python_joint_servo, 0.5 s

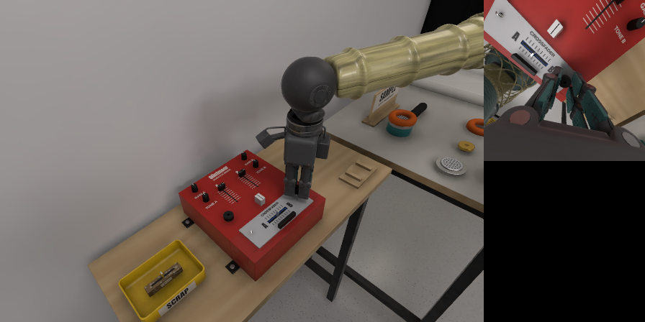R joints 124 52 75 129 -66 -87 -146, 530 -154 108, 0 0 -100, 64 -77 0, 20. Torso joints 412. Camera 208 162 564, 66 -37 -65, -54 -84 -6
arm.servo_j([2.166, 0.901, 1.315, 2.252, -1.153, -1.517, -2.541])
arm.gripper.move(0.020)
torso.move(0.412)

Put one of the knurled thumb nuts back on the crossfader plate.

arm.servo_j([2.197, 0.896, 1.257, 2.259, -1.158, -1.478, -2.202])
arm.gripper.move(0.009)
